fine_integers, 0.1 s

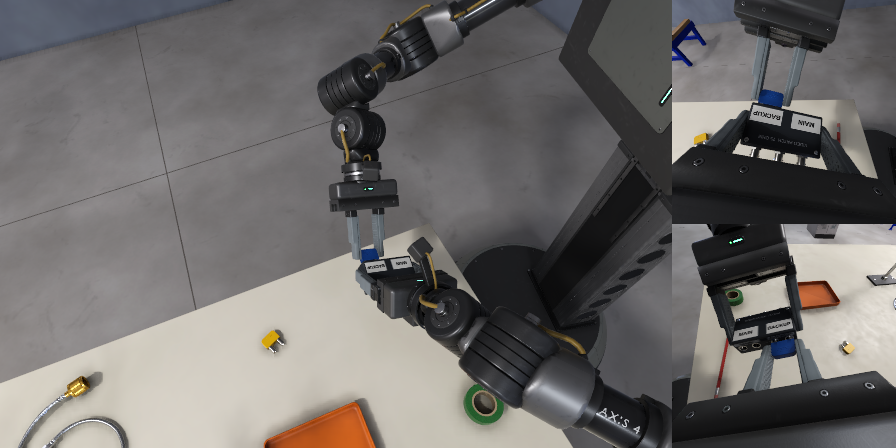R 578 116 150, 10 79 -60, 96 9 28, 31. L 552 159 138, 25 -75 -62, -96 -10 -28, 90. Camera 657 482 787, -5 -56 -83, -98 17 -6
57763,11648,14975,-15217,-19293,-10487,3078,55178,15895,13777,17627,-18132,11157,8980

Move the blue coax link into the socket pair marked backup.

57559,12679,14940,-15133,-19275,-10544,0,55109,15048,14032,17265,-18250,11276,7987
